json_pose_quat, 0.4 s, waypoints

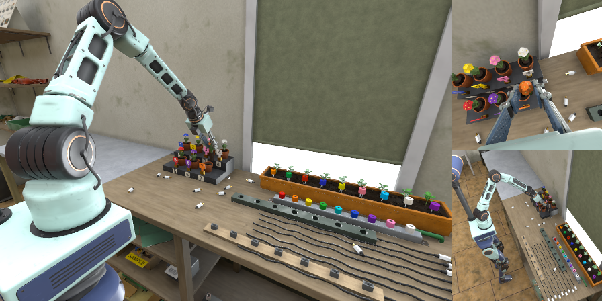R 670 54 183, 56 0 -83, 0 -100 -1, 33. Base. Camera -149 -494 516, 82 46 -35, 49 -87 -1
{"arm": {"position": [0.670, 0.054, 0.183], "rotation": [0.002, -0.956, 0.002, -0.292], "gripper": 0.033}, "base": [0.000, 0.000, 0.000]}

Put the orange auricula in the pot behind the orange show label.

{"arm": {"position": [0.675, 0.086, 0.165], "rotation": [0.004, -0.956, -0.002, -0.292], "gripper": 0.031}}
